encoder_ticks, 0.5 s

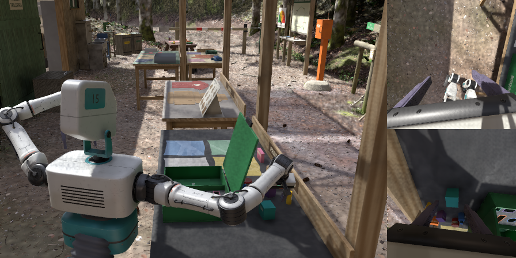R joints 81 113 -70 85 -68 78 -41, 329 -659 123, 50 11 -86, -24 97 -1, 80. L joints 150 50 -119 101 -51 103 -104, 380 270 258, 0 0 -100, 50 -87 0, 128. Torso joints 234. Base. Camera -1057 -645 903, 92 22 -33, 24 -97 1
2972,3333,1251,3011,1275,2936,1576,80,3754,2614,693,3196,1463,3217,859,128,234,0,0,2048

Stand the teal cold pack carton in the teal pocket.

2890,3132,1354,2900,1120,3092,1569,77,3754,2614,693,3197,1464,3218,860,128,234,0,0,2048
